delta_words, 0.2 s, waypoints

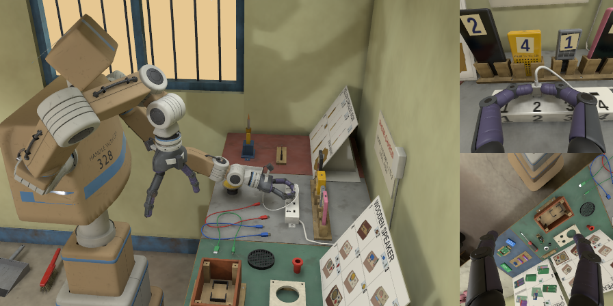R -145 663 985, 0 100 0, 72 0 69, 126, tips 0 -74 146, 0 74 147. L 240 1001 1534, 96 26 -10, -10 0 -99, 11, tips 0 14 129, 0 -13 129. Base. Camera 1854, 0 48 88, 100 1 0

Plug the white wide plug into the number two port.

R right 0 tipaway 0i500500500 L left 1 down 10 tipleft 1 close 11t500488494i500520488 B500500500
